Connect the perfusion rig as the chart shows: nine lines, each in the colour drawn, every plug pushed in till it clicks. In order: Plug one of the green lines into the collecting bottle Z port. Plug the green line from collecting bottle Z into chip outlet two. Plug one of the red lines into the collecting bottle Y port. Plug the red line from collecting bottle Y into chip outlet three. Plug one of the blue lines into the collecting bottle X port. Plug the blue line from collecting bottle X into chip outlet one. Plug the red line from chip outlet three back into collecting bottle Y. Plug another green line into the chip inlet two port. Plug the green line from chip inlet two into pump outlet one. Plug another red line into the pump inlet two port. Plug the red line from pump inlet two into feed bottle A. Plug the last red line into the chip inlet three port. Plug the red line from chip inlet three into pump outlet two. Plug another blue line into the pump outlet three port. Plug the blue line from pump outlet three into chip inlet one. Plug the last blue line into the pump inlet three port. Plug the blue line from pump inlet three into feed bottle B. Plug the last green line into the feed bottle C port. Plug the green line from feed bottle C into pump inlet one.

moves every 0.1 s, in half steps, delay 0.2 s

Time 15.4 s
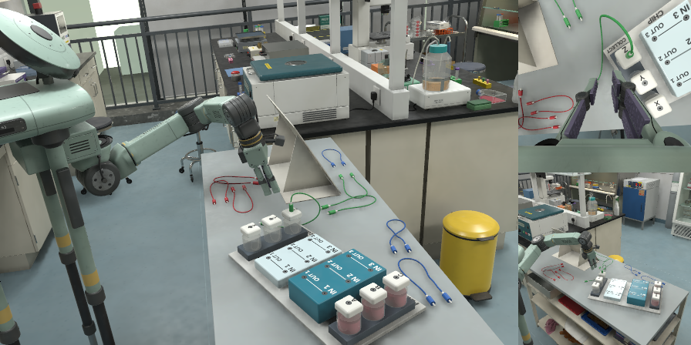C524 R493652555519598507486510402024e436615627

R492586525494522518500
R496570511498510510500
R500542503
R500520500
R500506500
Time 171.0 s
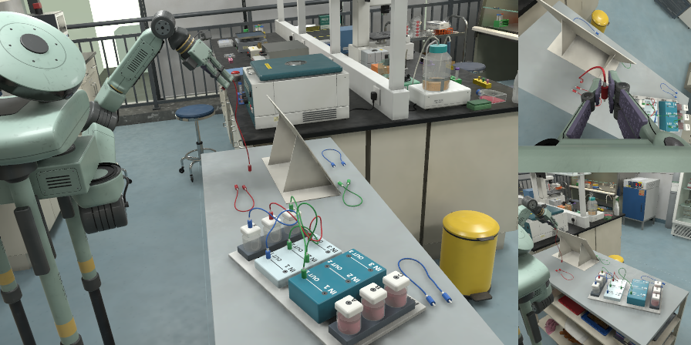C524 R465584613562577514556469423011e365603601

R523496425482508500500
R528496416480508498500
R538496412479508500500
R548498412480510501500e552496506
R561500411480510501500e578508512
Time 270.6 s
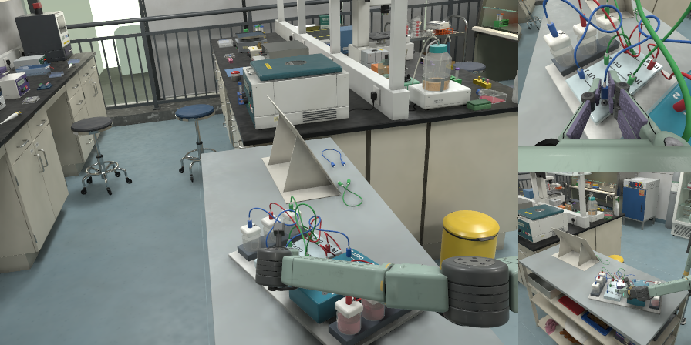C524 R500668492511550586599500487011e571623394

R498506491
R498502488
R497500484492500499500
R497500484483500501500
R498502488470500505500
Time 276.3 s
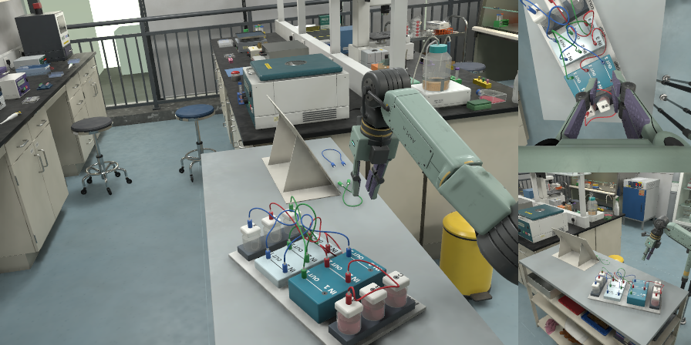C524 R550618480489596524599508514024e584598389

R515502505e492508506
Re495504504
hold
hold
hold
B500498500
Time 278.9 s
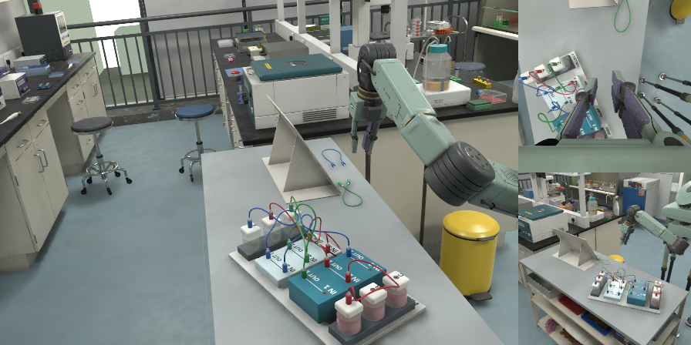C524 R556617547490597523598507516024e583599453

B494457500
B494460500
B494462500
B495465500
B495467500
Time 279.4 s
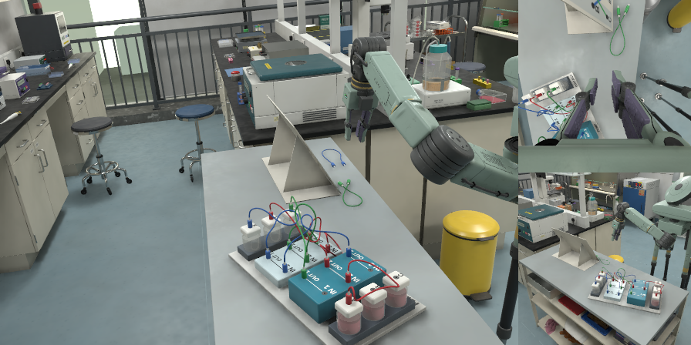C524 R556617567490597523598507516024e584599475

B496469500
B496472500
B497476500
B497480500
B497484501
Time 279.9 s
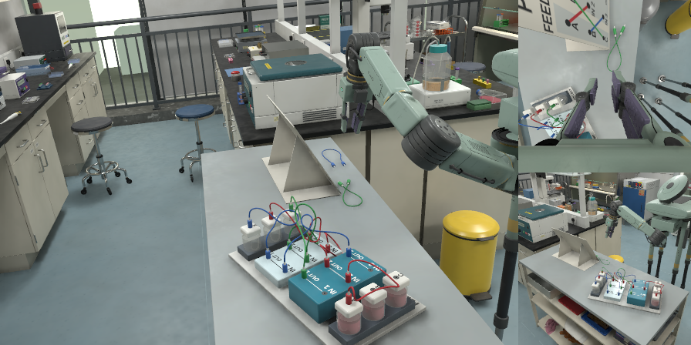C524 R557617583490597523598507516024e584599491

B498488501
B499491500
B499495499
hold
hold
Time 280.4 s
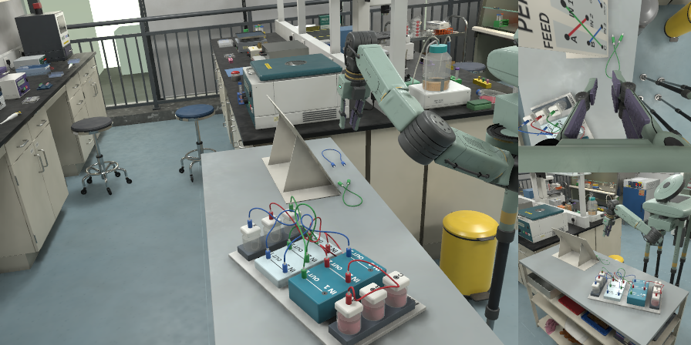C524 R557618589490597523598507516024e584599497

hold
hold
hold
hold
R501504507
R503512521499500498500
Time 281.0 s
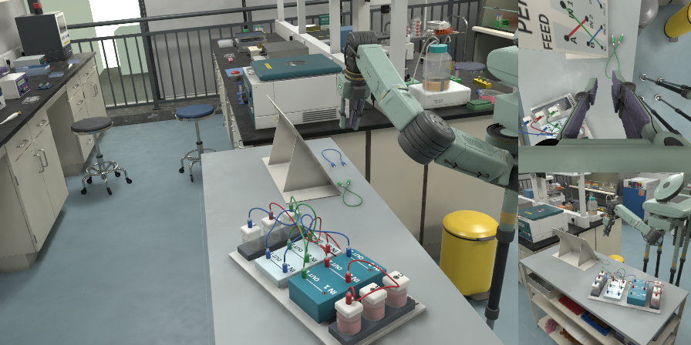C524 R557617589490597523598507516024e584599497

R504528551496500498500
R506544581493500498500e469500568
R509556600492500497500e453522593
R511562609492502497500e455526604
R511566614492502497500e466518611
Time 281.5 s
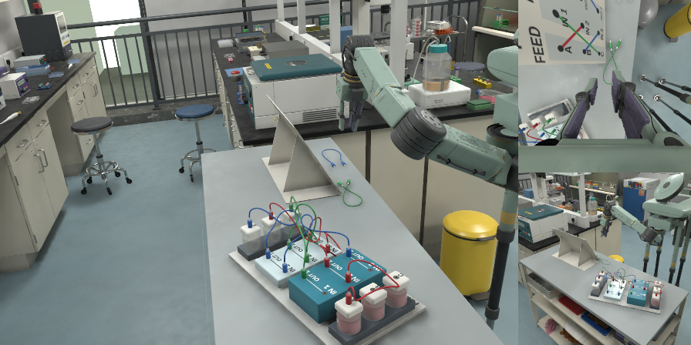C524 R558624602491598519599506516024e577600511

R511564614492500497500
R511564612492500497500
R511564612492500497500
R509564613493502498500
R511564614493502498500
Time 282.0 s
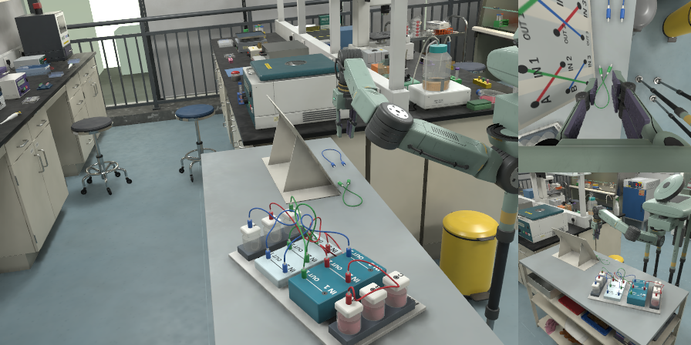C524 R561643635496599509599502515024e572604542

R511562612493500498500
R511564612493500498500
R509570600493500498500
R506576581496500498500
R503574553499500498500
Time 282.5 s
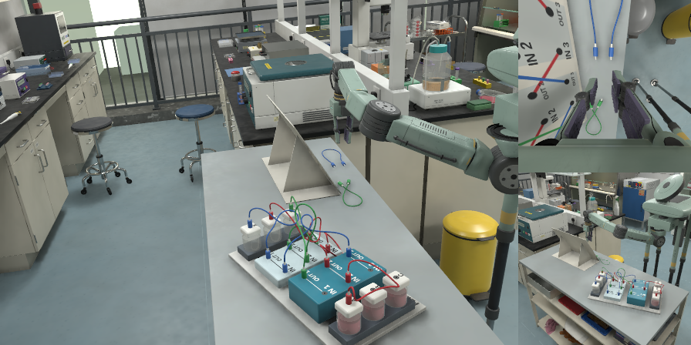C524 R564661664499600501599500514024e577613575

R501566526
R498544507
R498522501
hold
hold
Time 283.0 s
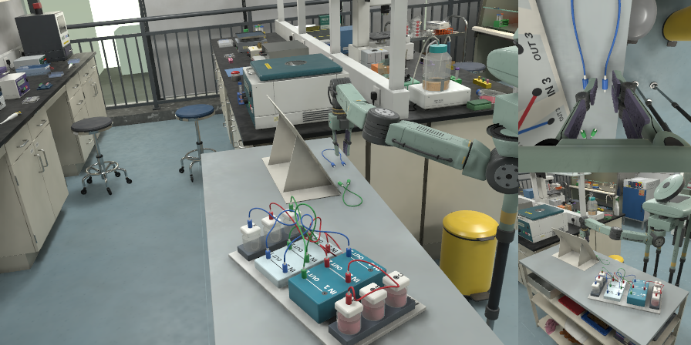C524 R564675671500600500599500514024e579621583

hold
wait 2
R500510497498502501500
R503520495
R503528495
R503532497
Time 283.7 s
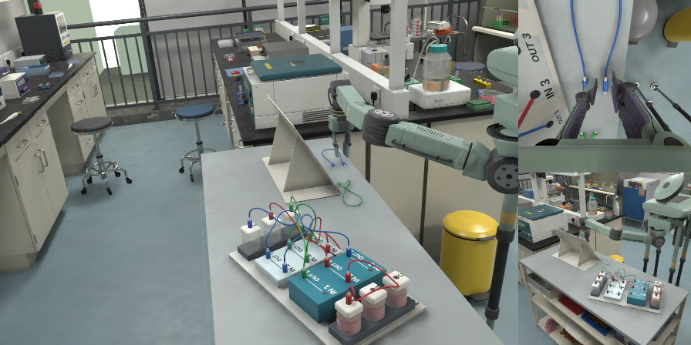C524 R564676671500600500599500513024e579622582

R500526500
R500518500
hold
hold
R500500500500502500485
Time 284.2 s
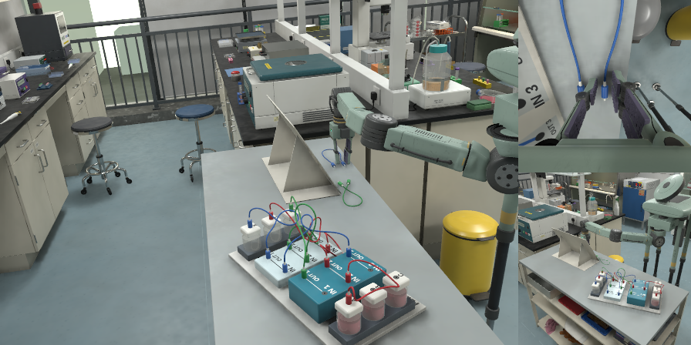C524 R565683671500600500599500513024e578624581

hold
hold
hold
hold
hold
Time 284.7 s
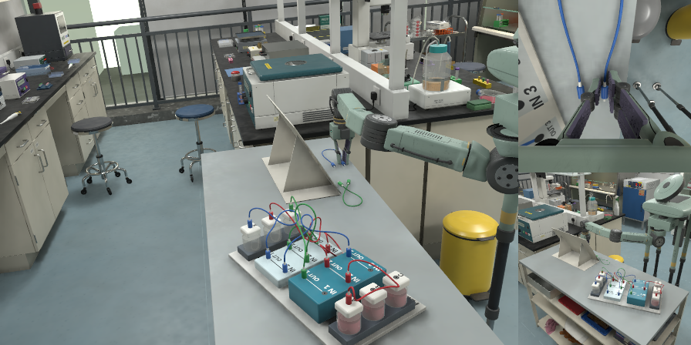C524 R565683671500600500599500512011e578624581

R499492498502498499500
R497484497503498500500e498484491
R498470494506498500500
R498460494507498499500
R496448493510496499500
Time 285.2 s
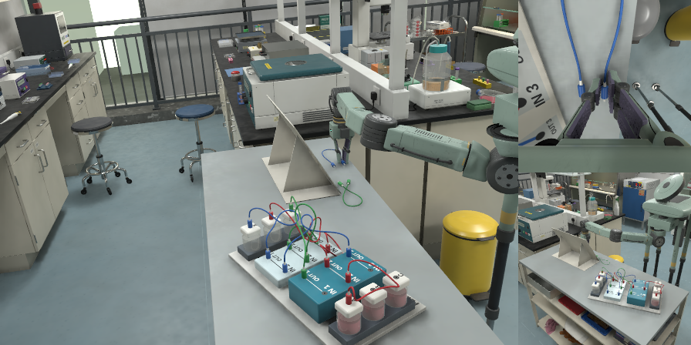C524 R565681670500600501599500513011e577622579

R497438490511496501500
R497422487513496500500
R495414485516494500500
R494400484518494500500
R493390482518494500500
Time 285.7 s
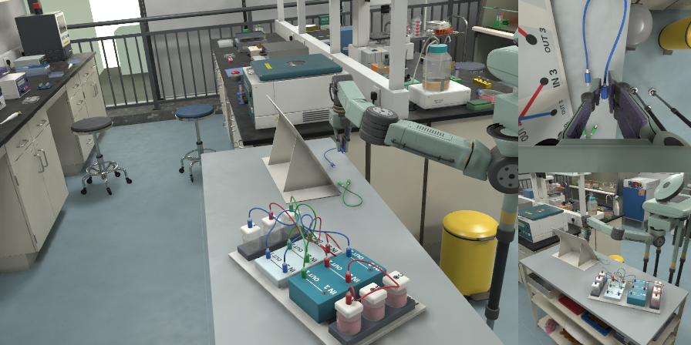C524 R564664668499599512599499517011e575613570

R492380481520492499500e501464457
R493374480523492499500e496478459
R494376474523492499500e496478456
R496380467523492499500e495486460
R496390459521492500500e495488454
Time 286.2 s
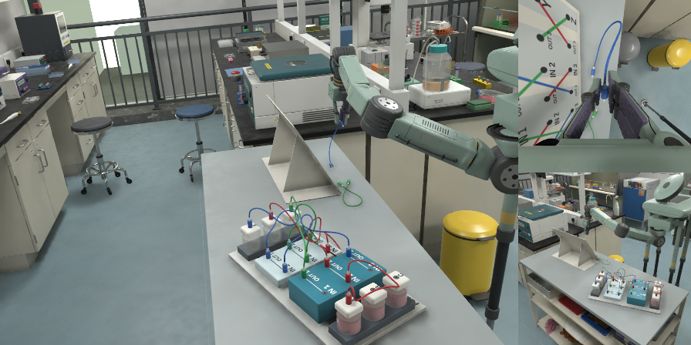C524 R562629662497594533597494523011e574604558

R496398449520492502500e497482444
R498410439518492500500
R502416428518492500500
R502428419517492501500
R504434410517492504500
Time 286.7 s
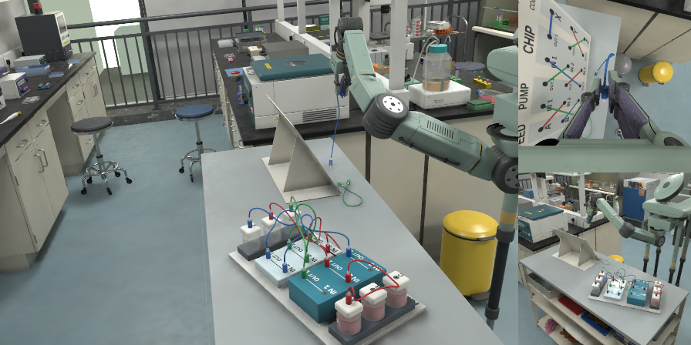C524 R561602647494586550595490529011e573600542

R505446398515492503500
R508456389513492502500
R508470383511492504500e511522399
R510482376510490502500e514532396
R512494372506490500500
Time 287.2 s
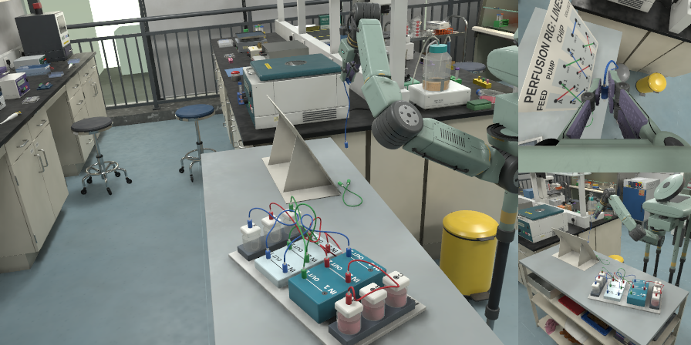C524 R563589619486578561593490535011e576601515

R512502372503492500500e534528395
R513512373499494498500
R513520373496492498500
R513530376495492497500
R511538377492492497500e560536407
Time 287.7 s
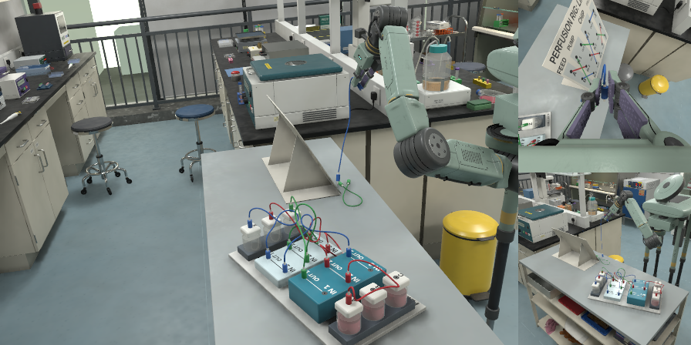C524 R567589585480576562590489543011e584610488

R511546377490492495500e577528405
R512552382489492496500e591526407
R511562380489494496500e595536414
R510568382489494496500e598540424
R506570384490492498500e600548433
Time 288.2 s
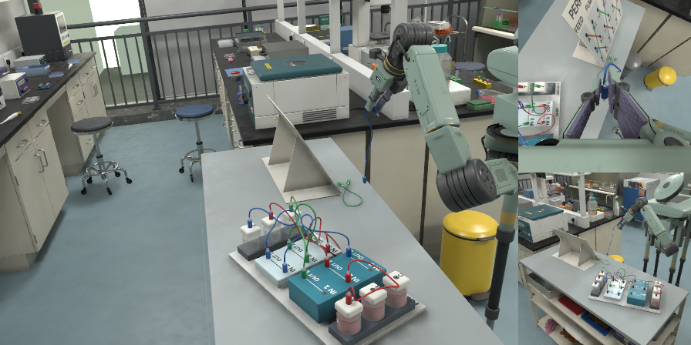C524 R570602553477580555586491550011e605620463

R505568388492492499500e607542443
R503570390493492501500e605550453
R499574388494494502500e607554462
R492574392500494506500e594568472
R483570396505494509500
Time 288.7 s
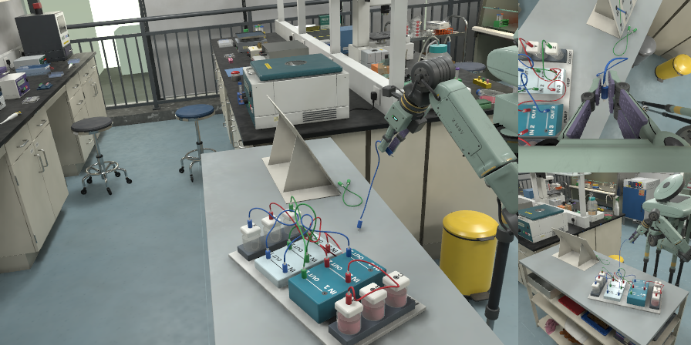C524 R571621523473583548583495556011e633634448

R473568400508494512500
R464568405512494514500
R459564412513496515500
R457560421513496515500
R456556430516496515500
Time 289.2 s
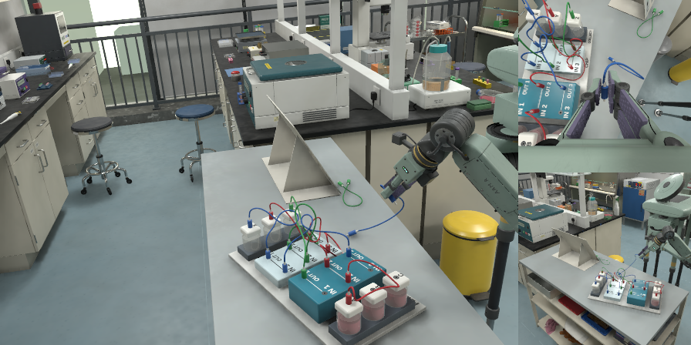C524 R564639497462575554580498559011e647660448

R458550438516496515500
R457542450514498514500
R458536460515498511500
R463530469515498511500
R469524476512498511500
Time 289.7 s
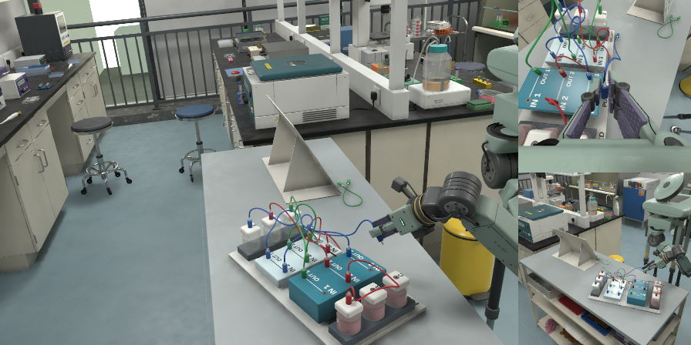C524 R552652482452560564580499561011e647677454

R477518485506500508500
R484514490504500505500
R492510494
R499508498
R500504500
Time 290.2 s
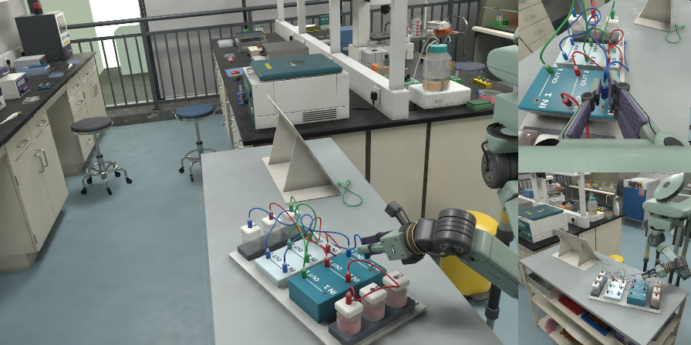C524 R547657478448552568579500561011e646682456

hold
hold
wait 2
R505496503
R514490507497502497500
R533476517494506492500
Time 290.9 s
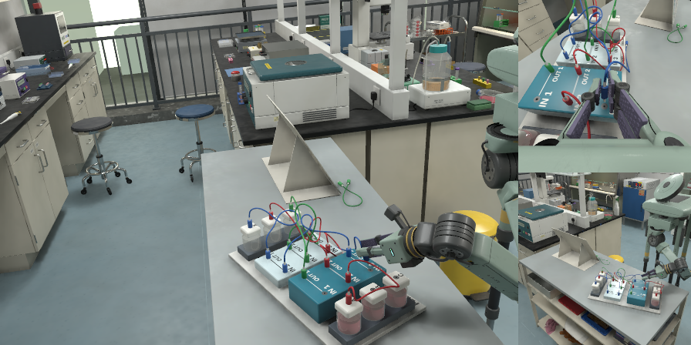C524 R547657478448553567579500561011e646682457

R550462525490510488500
R564452532487514482500
R568448534487516482500e524420466
R570446535486516483500e543400464
R568446537487514485500e542400472
